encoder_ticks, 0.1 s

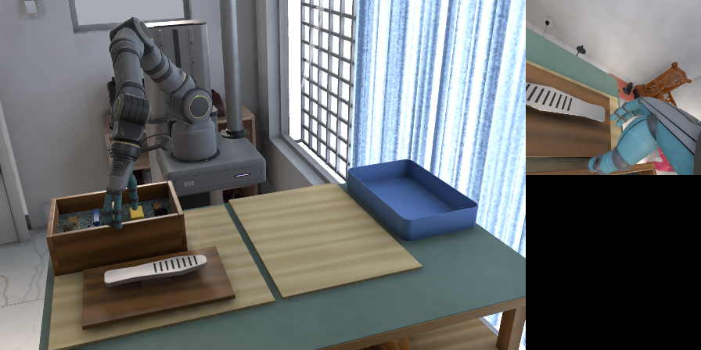R joints 72 35 59 98 -60 39 48, 520 -230 147, -3 2 -100, 82 -56 -4, 60, tips 12 3 105, 18 76 106, 3 76 105. Torso joints 509. Base. Camera 1516 -239 659, -87 27 -41, 31 95 -3
2872,2442,2725,3161,1369,2491,2591,60,12,3,105,18,76,106,3,76,105,509,0,0,2048

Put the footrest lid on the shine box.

2845,2539,2753,3095,1359,2480,2436,60,13,2,105,18,75,105,3,76,105,509,0,0,2048
